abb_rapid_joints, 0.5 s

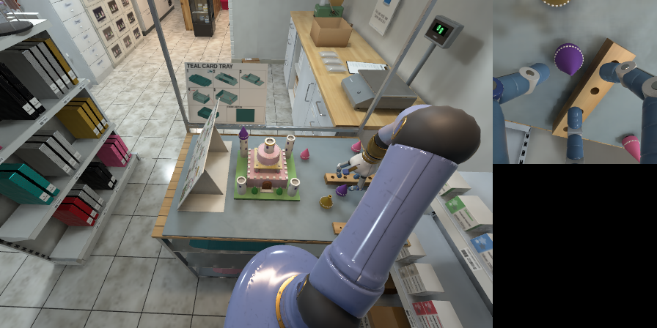R joints 32 35 0 98 7 45 -36, 490 -245 109, 9 5 -99, 100 -4 9, 58, tips 0 -37 146, 32 18 146, -32 18 146. Torso joints 586. Base. Camera 17 153 757, 64 2 -77, 3 -100 0
MoveAbsJ [32.4,34.5,0.1,98.5,7.4,44.6,-35.6], vmax, fine, tool0;
g_MoveTo 58.0;
Set_thumb [0.0,-37.3,146.1];
Set_index [32.1,18.0,146.3];
Set_middle [-32.1,18.4,146.3];
Set_torso [586.4];
Set_base [0.0,0.0,0.0];

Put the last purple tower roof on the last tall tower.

MoveAbsJ [32.3,35.5,0.1,99.1,7.4,42.9,-35.6], vmax, fine, tool0;
g_MoveTo 58.1;
Set_thumb [0.0,-37.3,146.0];
Set_index [32.2,18.1,146.2];
Set_middle [-32.2,18.4,146.3];
Set_base [0.0,0.1,0.0];
